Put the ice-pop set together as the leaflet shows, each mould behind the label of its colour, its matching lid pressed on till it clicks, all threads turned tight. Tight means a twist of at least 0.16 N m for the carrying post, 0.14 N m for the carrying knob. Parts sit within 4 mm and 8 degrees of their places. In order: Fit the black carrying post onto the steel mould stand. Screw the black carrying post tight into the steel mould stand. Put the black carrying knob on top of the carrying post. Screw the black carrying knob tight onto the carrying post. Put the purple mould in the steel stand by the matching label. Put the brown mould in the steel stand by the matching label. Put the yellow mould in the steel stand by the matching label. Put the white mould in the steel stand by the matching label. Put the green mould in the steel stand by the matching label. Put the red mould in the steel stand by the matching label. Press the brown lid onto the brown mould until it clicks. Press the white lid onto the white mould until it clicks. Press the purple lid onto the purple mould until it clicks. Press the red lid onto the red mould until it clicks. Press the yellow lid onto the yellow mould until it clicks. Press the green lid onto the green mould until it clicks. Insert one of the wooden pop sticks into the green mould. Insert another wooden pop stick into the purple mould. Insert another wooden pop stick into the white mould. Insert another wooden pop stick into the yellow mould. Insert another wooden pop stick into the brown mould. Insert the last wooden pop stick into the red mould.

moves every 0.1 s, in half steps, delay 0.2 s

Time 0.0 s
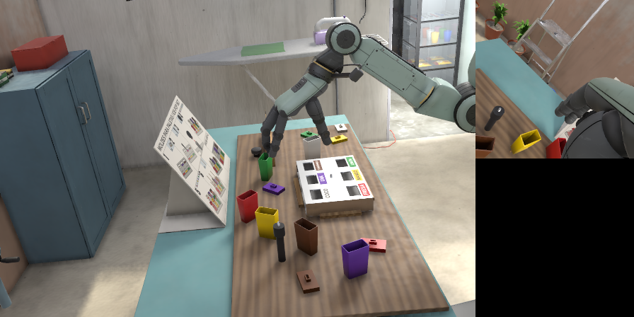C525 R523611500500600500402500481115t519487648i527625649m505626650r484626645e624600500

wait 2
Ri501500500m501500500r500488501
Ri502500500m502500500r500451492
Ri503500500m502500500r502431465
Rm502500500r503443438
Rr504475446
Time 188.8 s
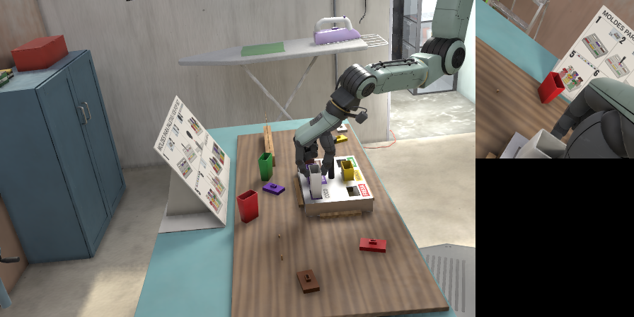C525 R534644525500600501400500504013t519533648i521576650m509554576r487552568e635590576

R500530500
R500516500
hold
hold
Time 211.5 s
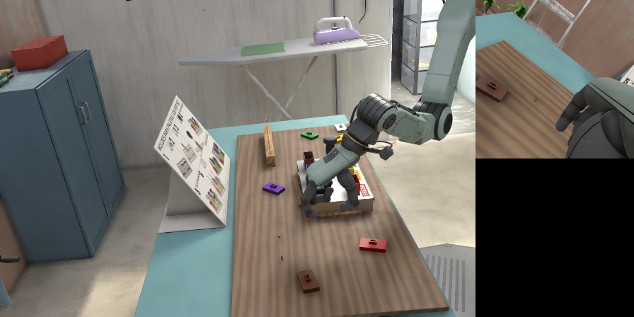C525 R536652483501600496400500494033t521521631i520594640m508552589r487548579e619627550

R458532426494494502500t500504499i499498502m500500498r500500498
R460532430494494502500t500499502i500500499m500500501r500500501
R463530437496496501500t500501502i501496497m500500499r500500499
R466528443496496501500t500504501i501493496m500500497r500500497
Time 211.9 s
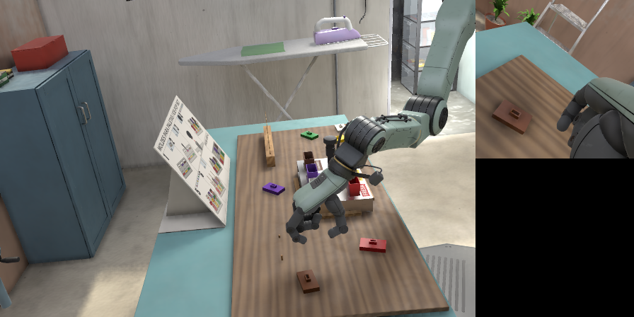C525 R526658466501600493400500490029t522524629i521591636m508552589r487548579e611618540

R472526451496496501500t500507499i501492497
R480526465496498501500m500500496r500500496
R488522481t500495499i499506499m500500504r500500504
R495512494t500493499
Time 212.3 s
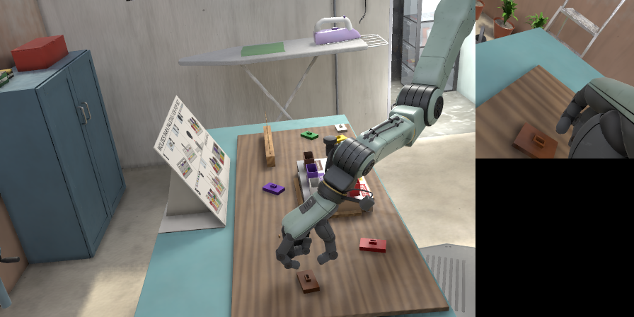C525 R519665453502600491401501487021t522528630i522584631m508552586r487548576e604606531

hold
hold
hold
R500516500t500502500i500497500
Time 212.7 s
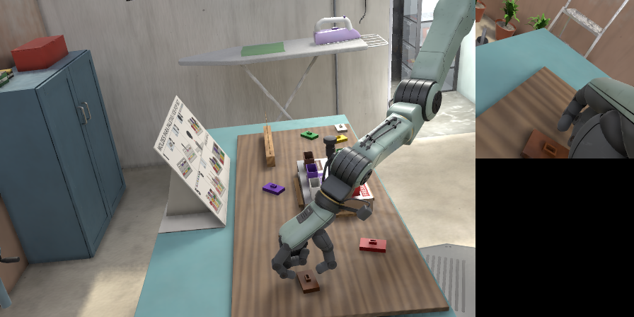C525 R517668450502599490401500487028t522524629i522589630m508552590r487548580e602603529

R502530499500498500500t501504500i501495500
R502530499i501495500
R500522497t500504500i500495500
R500512500498500501500t500504500i500495500
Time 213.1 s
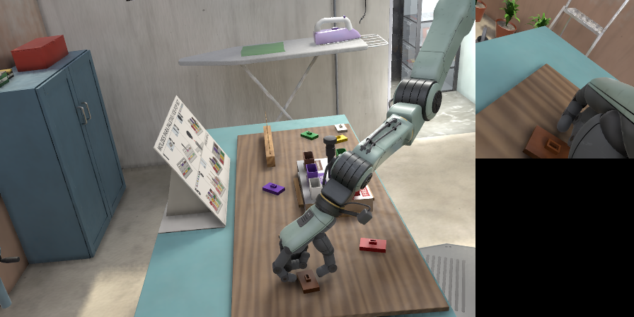C525 R517671450502599490401500486026t522525629i522587630m508552590r487548580e602602529

Ri501496501
R501506502t500503500i500495500
Rt500499500i500499500m500500499r500500499
R501504502t500502499i500498499m500500497r500500497
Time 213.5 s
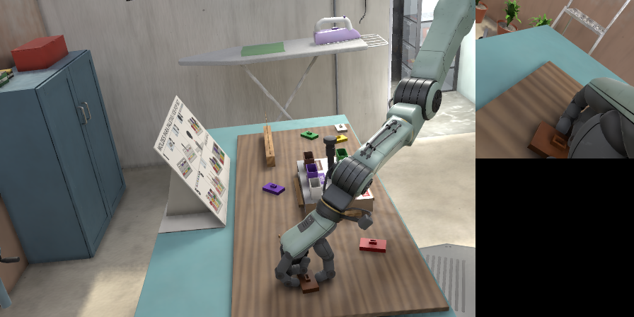C525 R517673450501599489401499486019t522529629i523582630m508552590r487548580e602602528

R499490506t501504499i501496498m500500496r500500496
R497474515m500500496r500500496
R489466541500502500500t500505499i501493498m500500496r500500496
R483470569m500500496r500500497
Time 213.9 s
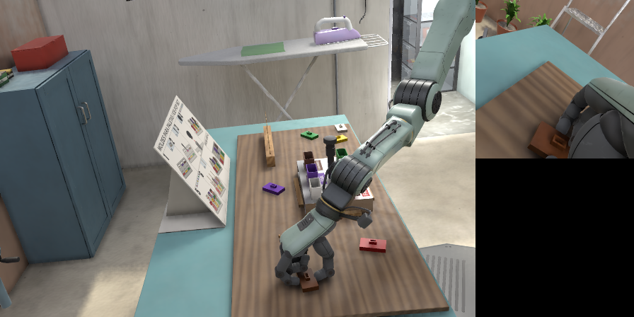C525 R517672451501599489401500486017t523530628i523581630m508552586r487548577e602603529

R478472586500504500500m500500496r500500497
R476472595t500505498m500500496r500501497
R478472596502504499500
R480470597m500500496r500501497
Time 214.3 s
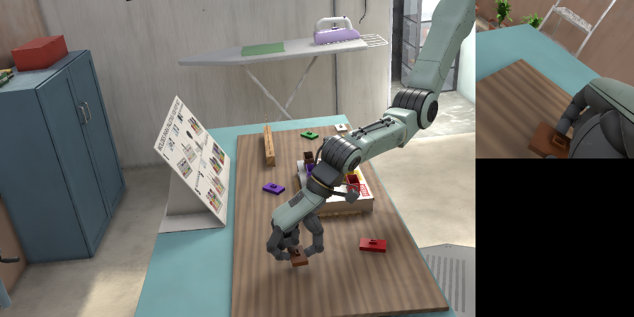C525 R513665466500599489401499488017t522530629i523580630m508552581r487548572e604612539

R484470599500504497500
R487472600500504497500m500501498r500501498
R489474600502504499500
R493474602502504499500m500502499r499502499
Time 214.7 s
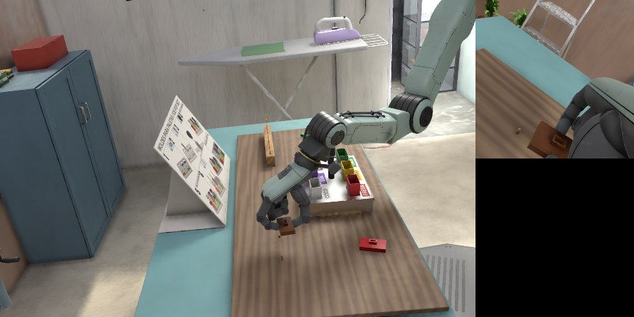C525 R509659488501599489400500491017t523531629i523580630m508552577r487550569e605620551

R499474602502504499500
R503476602502504499500
R509478602502504499500
R515480600502504499500
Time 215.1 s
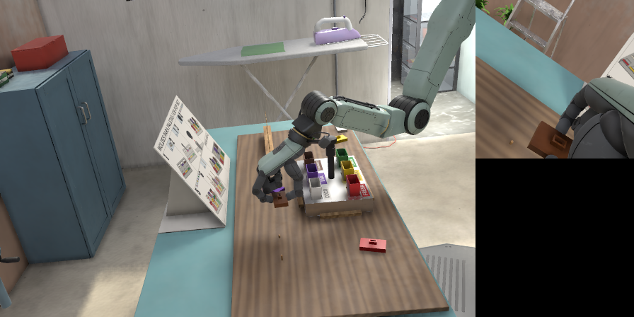C525 R508653510500599489400500494018t523531629i523580630m508554576r486552568e608626561

R525482597502504499500
R535484597500504500500
R544486595502504499500
R550490590502504499500
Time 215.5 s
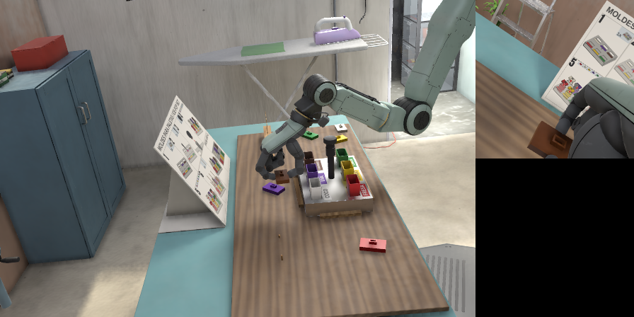C525 R513648531500599489400499497018t523531629i523580630m508555576r486552568e613631571

R553492588502504499500
R556492588500504497500
R557492585
R553494580502504499500
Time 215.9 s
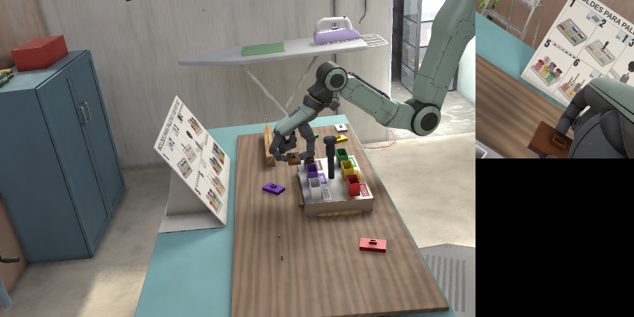C525 R524646551499599489400499500018t523531629i523580630m508555576r486552568e623636580

R541502562
R525510539
R510510520
R503506508
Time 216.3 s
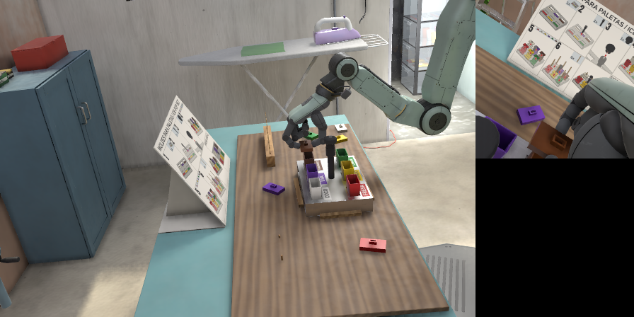C525 R534645566499599489400499502018t523531629i523580630m508555576r486552568e633640586

hold
hold
R500506500
R503514500498500501500
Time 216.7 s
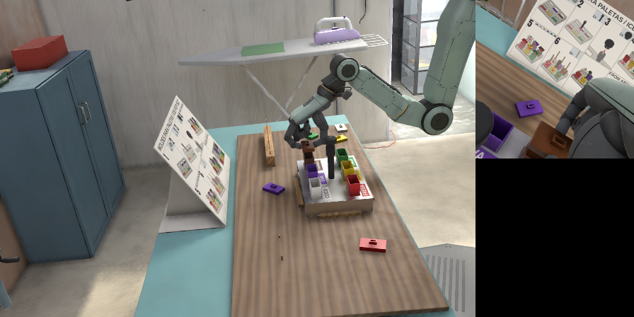C525 R535647568499599490400500502018t523531629i523580630m508555576r486552568e635640587

R503520500
R501524502
R500524500
R500520500
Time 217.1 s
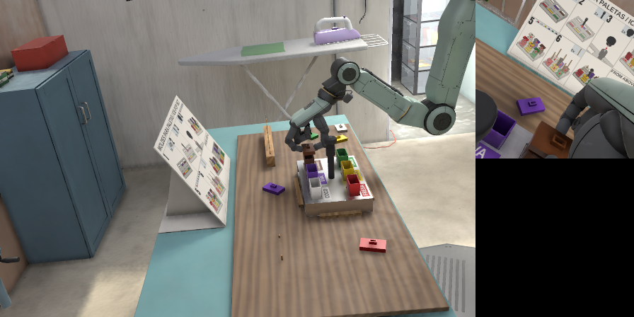C525 R535650568499599489400499502018t523531629i523580630m508555576r486552568e638641587

R500514500
R501512502
R500510500
R500508500
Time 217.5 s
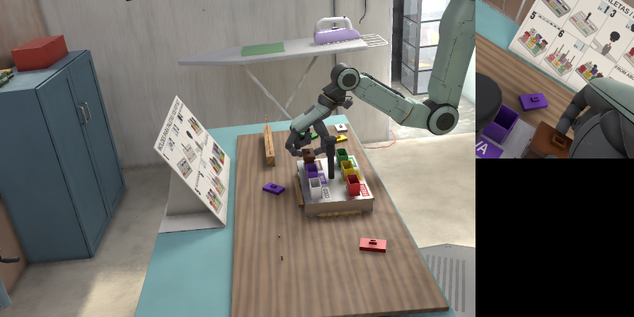C525 R535654568499599489400499502018t523531629i523580630m508555576r486552568e640641588

hold
hold
R500504500t500506498i501492497m500499501
R500508500t500512496i502486495m500499502r500499501
R500512500t501516494i503483492m500500501
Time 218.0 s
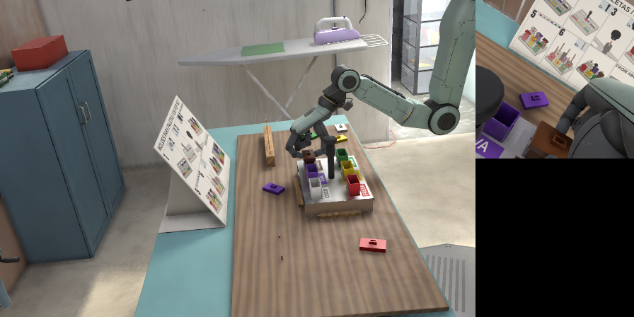C525 R535655568499599489400499502018t523531629i523580630m508555576r486552568e641641588

R500518500
R500520500t501517494i503482493m500500499r500501499
R500522500i503483494
hold
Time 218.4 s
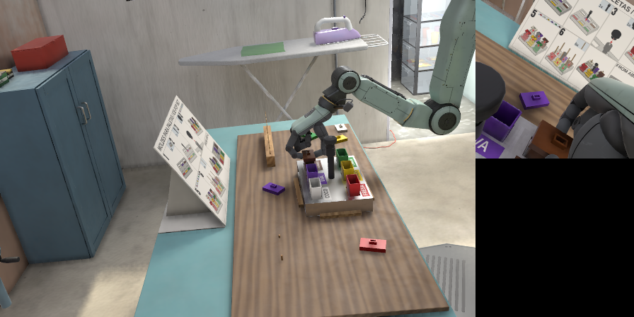C525 R535656568498599489400498502016t523531628i523579629m508554577r486551569e641641588

R500520500
hold
hold
R500508500t501513497i502486496
R500496500t501511498i502488497
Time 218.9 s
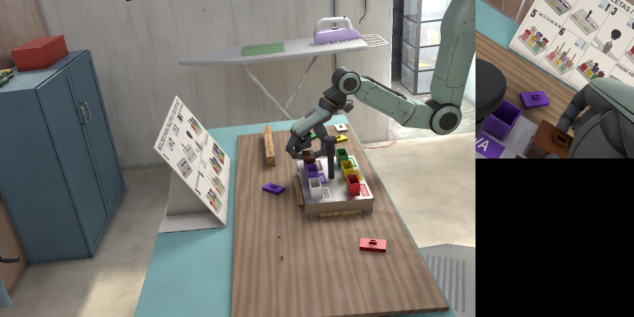C525 R535656568498599489400498502016t523532627i523580629m508554576r486552568e642641588

R500482500t501509498i502489497
R500468500500500500500t500508497i501490496
R500462500t500507497i501490496
R502470499
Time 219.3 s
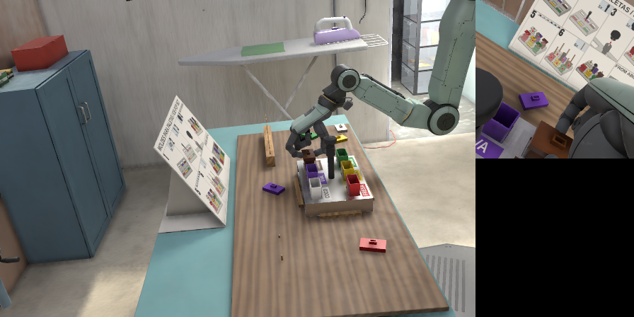C525 R535654568499599489400499502017t523531629i524580631m508554576r486552568e641641588

R500484500t500506498i501491497
Rt500505498i501492497
hold
hold
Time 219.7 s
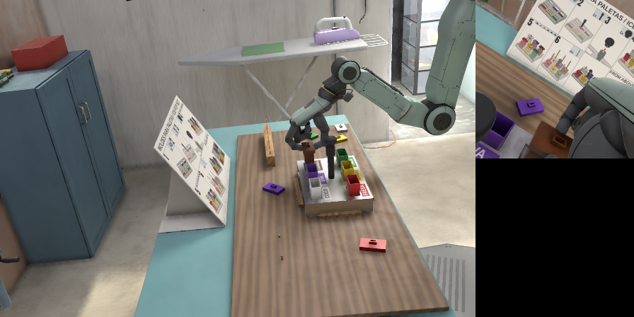C525 R535648568498599489400499502017t522531629i523580631m508554576r486552568e637641587

R499516498498500501500
R499534498496500501500
R500536500
R500526500498500501500
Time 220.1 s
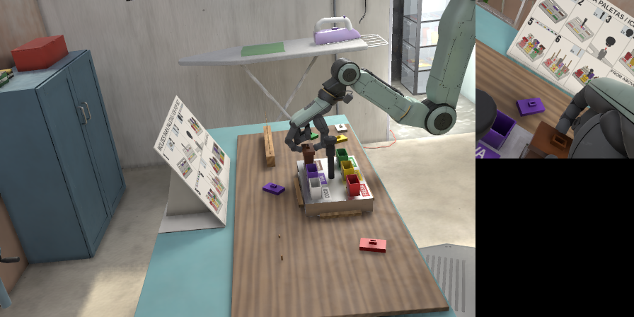C525 R535651568498599488400498502017t522531629i523580631m508554576r486552568e638641588

R500514500
hold
hold
Rt500504498i501494498
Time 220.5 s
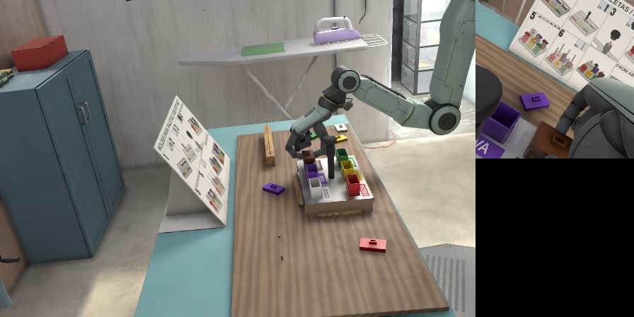C525 R535655568498599487400498502017t523531629i523580631m508554576r486552568e642641588

Rt500501499i500498499
Rt500499500i500500501
Ri500501500
Rt500499500
Rt500499500
Rt500496500i500502499
R500498500t500492501i499507499m500499504r500498503
R500484500t499492500i499508499m500499508r501497507
R502470506t499497500i499505500m500498509r501497508
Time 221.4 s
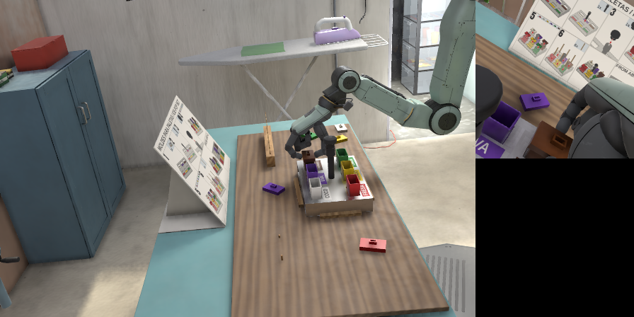C525 R535656568498599487400498502021t522528629i523583631m508554576r486552568e642641588

R514468527m500500507r500499507
R525474551503498500500m500500505r500500505
R532498567504498499500r500500503
R534526570m500500502
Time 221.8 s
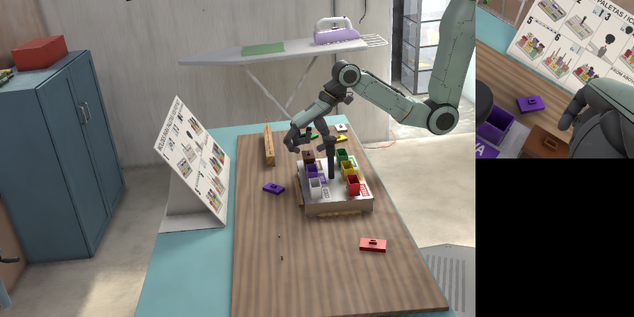C525 R536650570497599487400498502030t522522629i522590630m508552586r487548576e641641588

R531550562503500498500i500499500r500500501
R524564550
R516568533503500500500
R509564518
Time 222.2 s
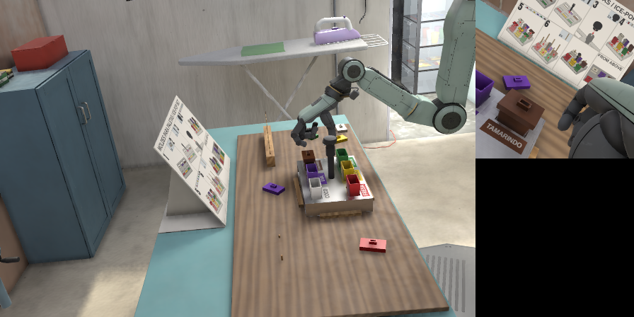C525 R543655585498599489400498501030t521522629i522590630m508552589r487549579e649642590

R502552506
R500540500
R500522500
hold
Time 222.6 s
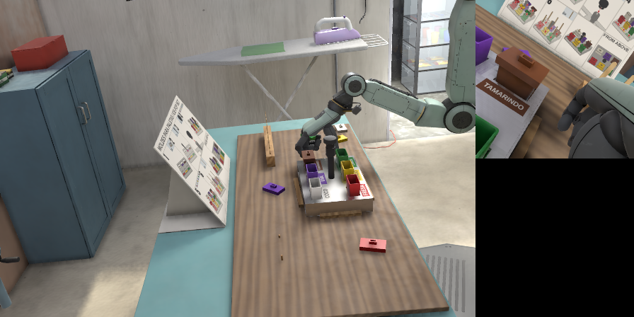C525 R546668590498599490400498501029t521522629i522589630m508552589r487549580e657642589

hold
hold
R502498499
R500490500e500490500
R500478500e498478501
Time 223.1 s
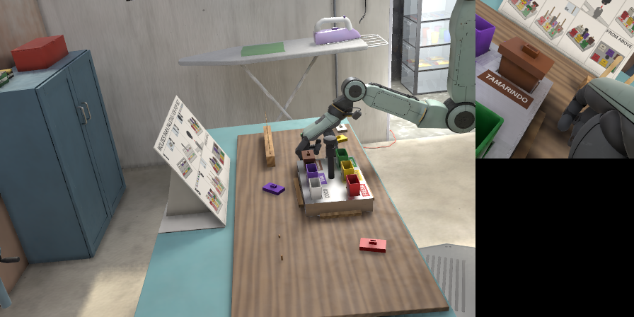C525 R546671590498599490400498501029t521522629i522589630m508552589r487549580e658642589

R500468500e498468501
R500460500e497462500
R500452500e496460501
R500452500e496460501
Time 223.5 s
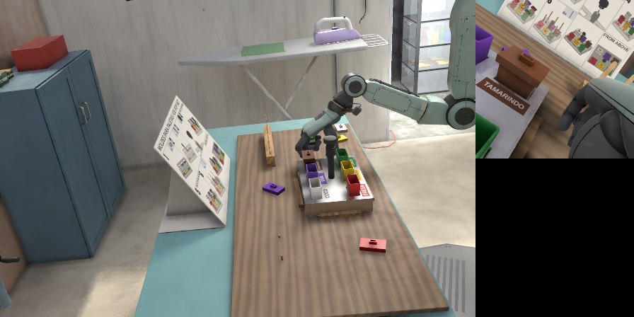C525 R546667590498599490400498501029t521522629i522589630m508552589r487549580e658638589

R500458500e497460500
R500460500e498460501
R500460500e498460501
R500458500e498460501
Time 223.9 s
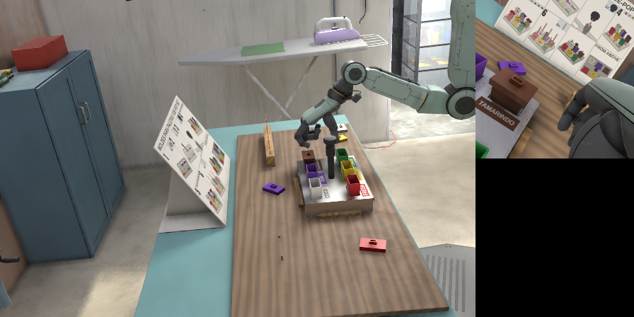C525 R546656590498599490400498501029t521522629i522589630m508552589r487549580e658629589

R500462500e500460500
R500462500e500460500
R500462500e500460500
R500460500e500460500
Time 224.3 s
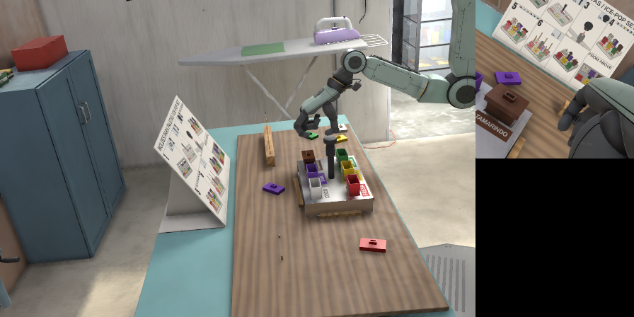C525 R546647590498599490400498501029t521522629i522589630m508552589r487549580e657620589

R500460500e498460501
R500462500e500460500
R500460500e500460500
R500460500e500460500
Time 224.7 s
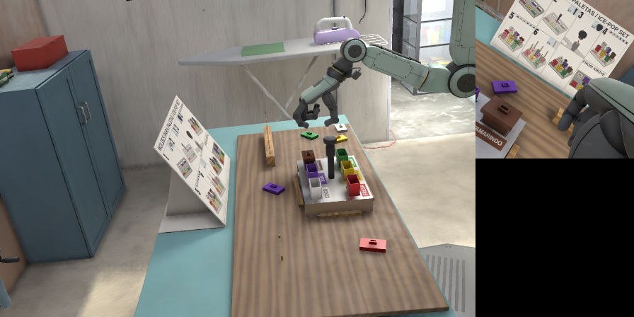C525 R546639590498599490400498501029t521522629i522589630m508552589r487549580e657612589

R500462500e500460500
R500462500e500460500
R500460500e500460500
R500462500e500460500
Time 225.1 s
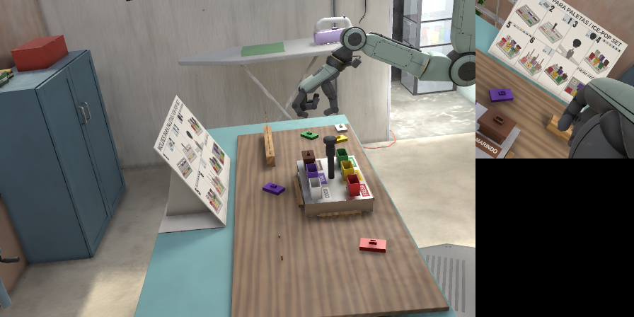C525 R546630590498599490400498501029t521522629i522589630m508552589r487549580e657603589

R500470500e503460500
R502482499e504468499
R502492499
R500498500
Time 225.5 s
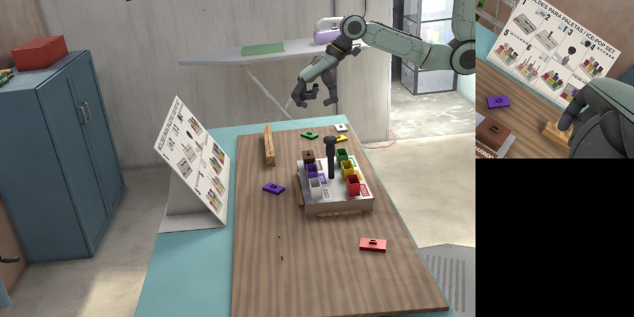C525 R546622590498599490400498501029t521522629i522589630m508552589r487549580e658594589

hold
hold
hold
R507506515
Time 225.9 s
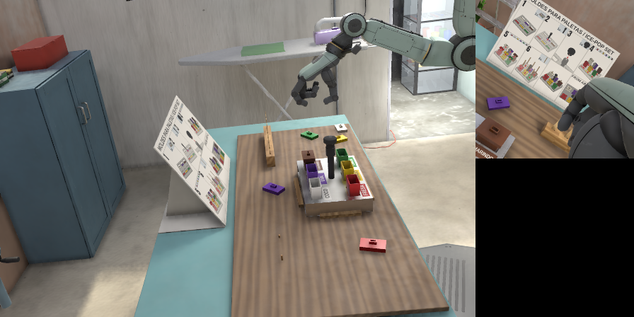C525 R546621590498599490400498501029t521522629i522589630m508552589r487549580e658592589

R517516535502500499500
R528526555503498498500
R534534570504498499500
R537540580
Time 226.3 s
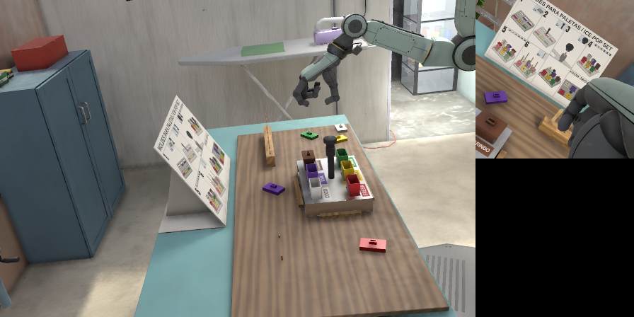C525 R548624595499600491400499501029t521522629i522589630m508552589r487549580e660592589

R540542583504500499500
R540544583
R539548582504498499500
R537552580506498498500
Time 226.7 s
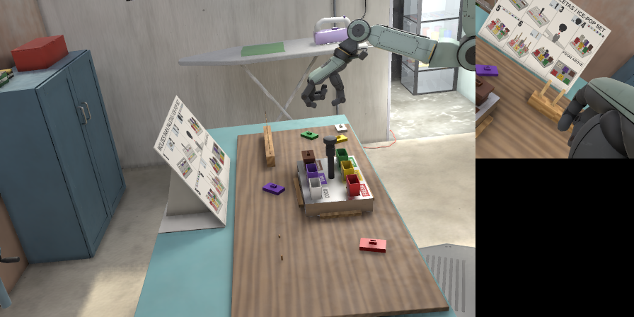C525 R557632613499600493400499500029t521522629i522589630m508552589r487549580e664592586

R537552580506500498500
R536554576504500499500
R535558574504500499500
R534562572506498498500
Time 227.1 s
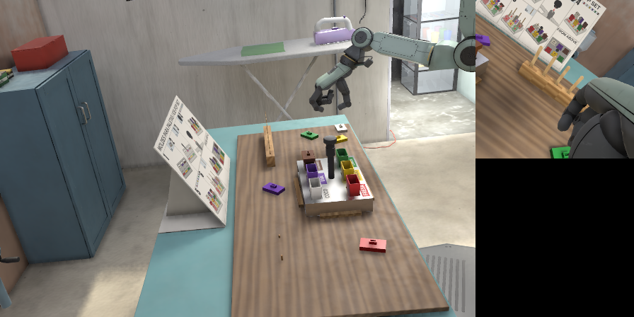C525 R565644630499600495400499499029t521522629i522589630m508552589r487549580e662592584

R534562572506498498500
R533562568
R529558563504500499500
R522548544
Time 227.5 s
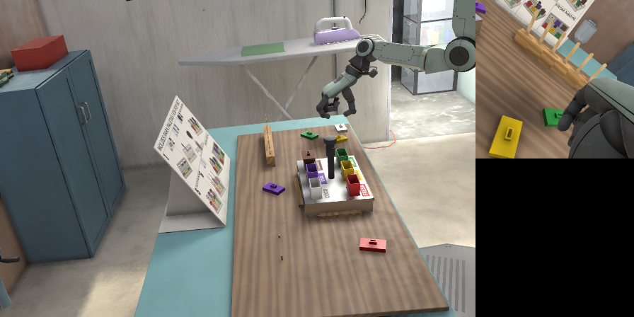C525 R573658647500600497400500497029t521522629i522589630m508552589r487549580e658592587

R513536526504500499500
R504520512
hold
hold
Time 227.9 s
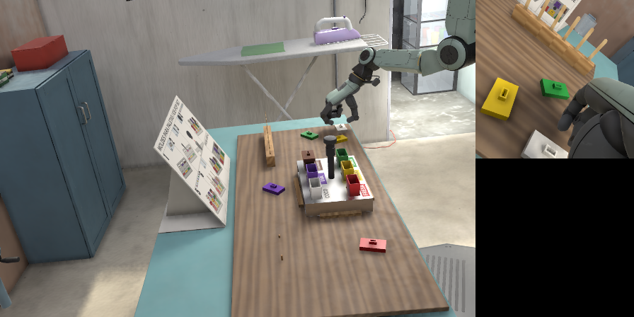C525 R577668655500600499400500497029t521522629i522589630m508552589r487549580e654592591

hold
R503514500t500501499i500498500
R504528502t501505499i501495500
R501530502
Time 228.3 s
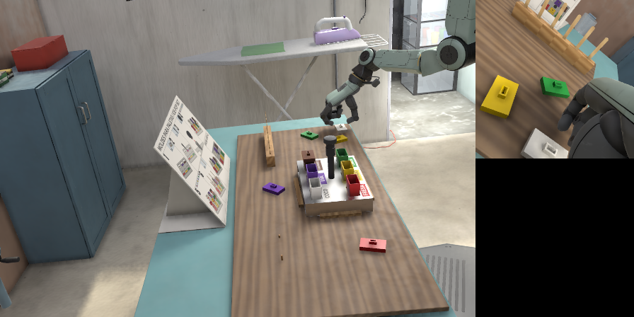C525 R577668655500600500400500497029t521522629i522589630m508552589r487549580e654592592

R500524500i501495500
Rt500503500i500495500
R502504499t500503501i500496501
R502504499t500503501i500496501
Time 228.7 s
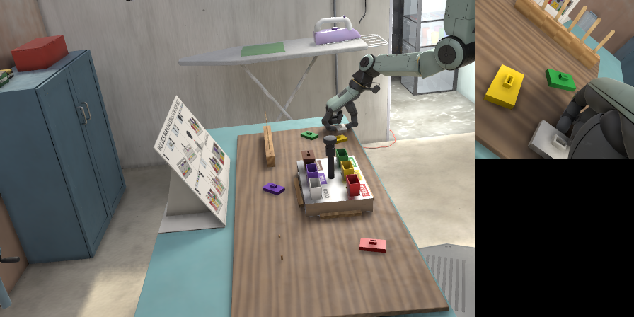C525 R577674656500600500400500497021t522527628i523583629m508552589r487549580e653592593

Rt500499500i500500501
R502502499t500501499i500498500m500500498r500500498
R502484499t501504498i501496498m500500496r500500496
R499460496
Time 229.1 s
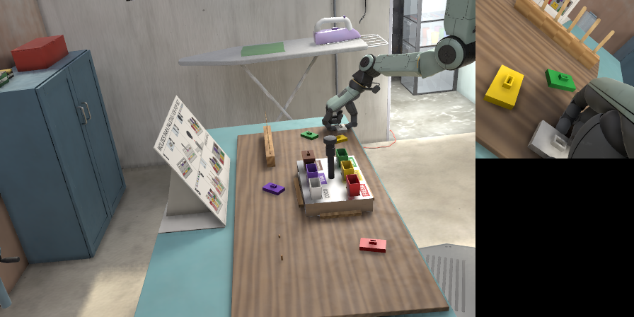C525 R577673656500600500400500497019t522528629i523581630m508552589r487549580e653592593

R491438479t500506498i501494498m500500496r500500496
R481428456t500505499m500500496r500500497
R470438432m500500496r500500497
R461456414m500500496r500501497
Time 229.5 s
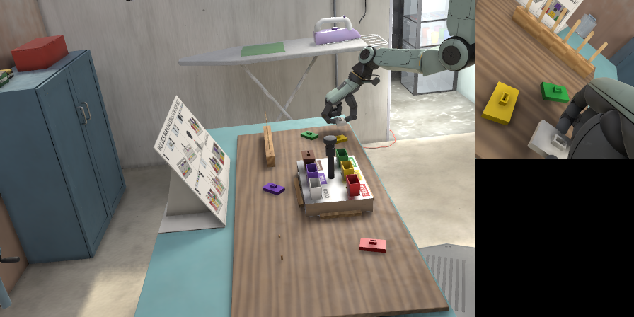C525 R576664653500600500400500497017t523531628i523581630m508552584r487549574e655592590

R456464405m500500496r500501497
R455464403498502501500
R456464405498502501500m500501497r500501497
R456464405
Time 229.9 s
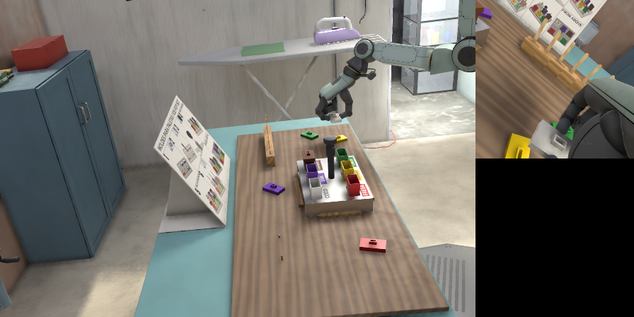C525 R567653634501600501400501498017t523531629i523581630m508552579r487550571e662592584

R456464405498500501500
R456464405m500501499r500501499
R456464405498502501500
R456466405
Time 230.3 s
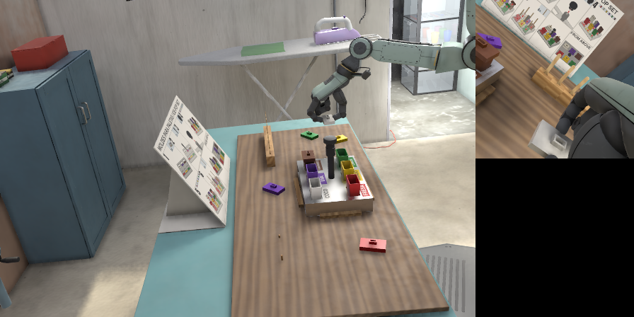C525 R558645613501600501400501499017t523531629i523581630m508553576r487551568e667592585

R458468404
R459466402
R459468402
R459470402497500500500
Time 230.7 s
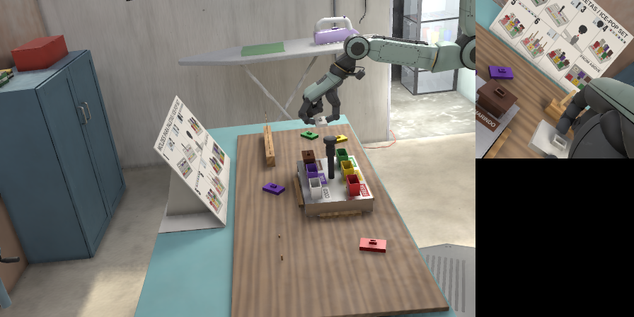C525 R548638592501600501400501500018t523531629i523581630m508554576r487551568e664592589

R461474401497502500500
R462474400
R467478399
R470482397
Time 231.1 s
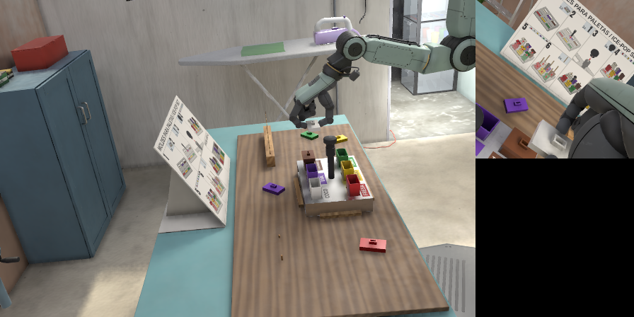C525 R540632570501600501400501501018t523531629i523581630m508554576r487551568e654592589

R476492394498500501500
R483502394
R495520397
R505536402500502500500
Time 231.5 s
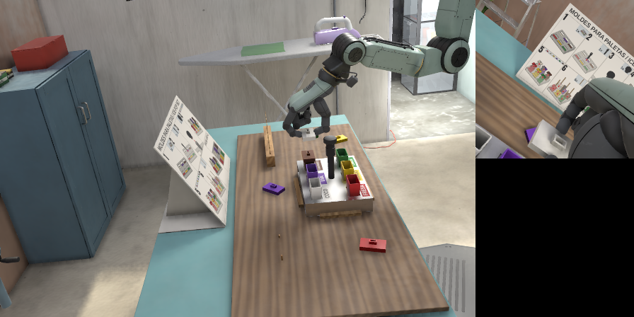C525 R533629547500600501400500501018t523531629i523581630m508554576r487551568e642591584

R509554424
R508562448
R504562476
R502550496
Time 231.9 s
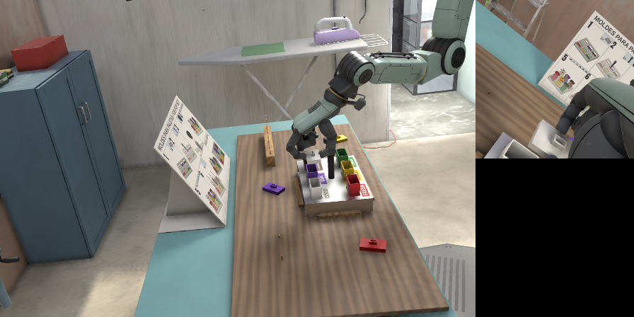C525 R534638528501600501400501502018t523531629i523581630m508554576r487551568e636590578

R501528502
hold
hold
hold
